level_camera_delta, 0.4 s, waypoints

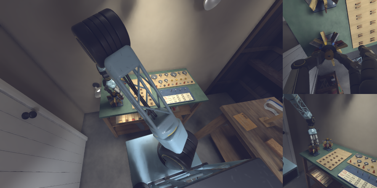R -251 725 583, 5 100 -1, 98 -5 -19, 24, tips 0 -27 176, 30 97 176, 0 20 177, -30 94 176. Camera 904, 0 79 62, 100 0 0

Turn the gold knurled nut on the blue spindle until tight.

R499500499500575500486t500514496i500500500m500481492r500500500
